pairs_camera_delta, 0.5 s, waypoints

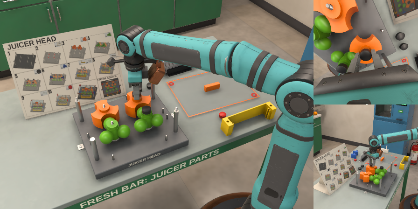R -76 -44 1162, 1 73 69, -6 -68 73, 33. Base. Camera 884, -1 -73 -68

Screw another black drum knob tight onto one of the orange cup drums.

position x=+1 y=+0 z=+0 rotation rx=+0.1 ry=+14.4 rz=+13.3 grip=-7
